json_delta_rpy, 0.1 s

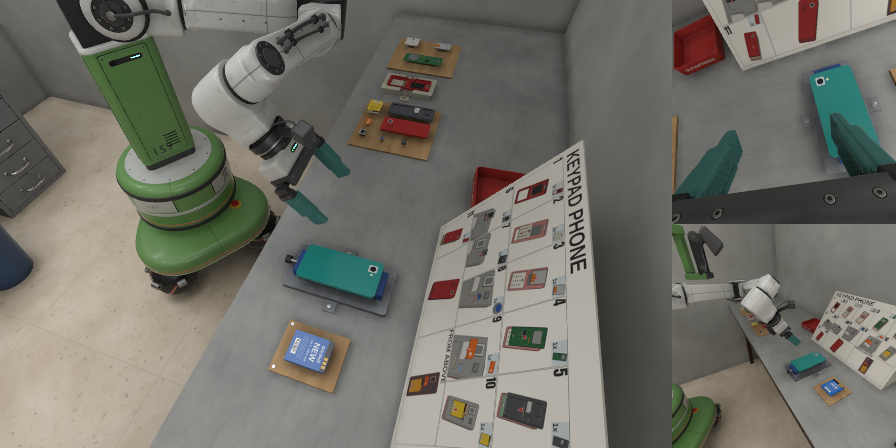R 802 132 143, 47 43 -77, 53 -84 -15, 94. Base. Camera 1178 -112 618, -52 35 -78, 59 81 -2

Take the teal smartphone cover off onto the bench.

{"arm": {"position": {"x": 14.2, "y": -12.9, "z": -11.6}, "rotation": {"roll": 0.3, "pitch": -4.6, "yaw": 0.3}}}
